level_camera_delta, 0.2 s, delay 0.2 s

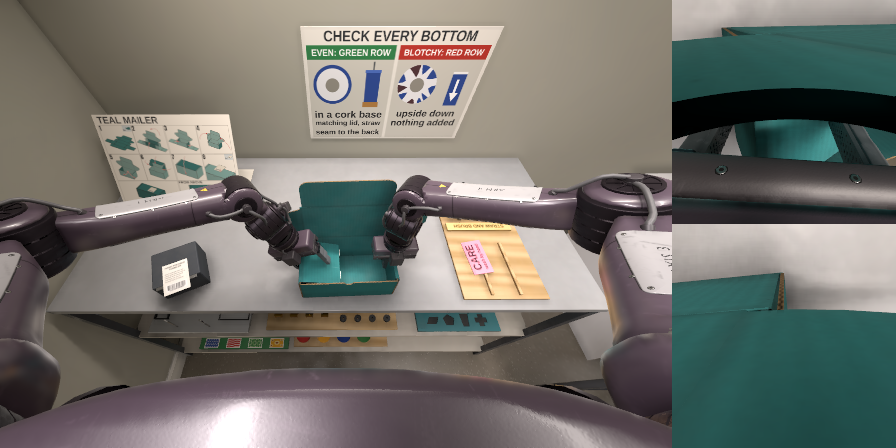R 152 673 335, 0 100 1, 100 0 3, 9. L -66 622 315, 40 92 0, 92 -40 -3, 81. Base. Head 0 54. Camera 706, 0 82 58, 100 0 0

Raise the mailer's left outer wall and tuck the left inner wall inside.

R500501500499501500498 L498525500499497533486 B500500500
